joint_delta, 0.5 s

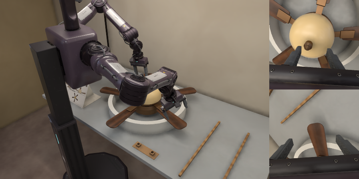R joints 94 100 -112 124 -54 -21 32, 394 -416 222, 37 -5 -93, -89 25 -38, 110. L joints 122 2 -126 102 -46 17 -148, 450 -39 284, 11 -9 -99, -37 92 -12, 64. Torso joints 808. Base. Camera -311 -1025 944, 49 69 -53, 80 -60 -4

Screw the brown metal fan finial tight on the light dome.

R500499499496502502498500 L538693539845494156871502 B500500500
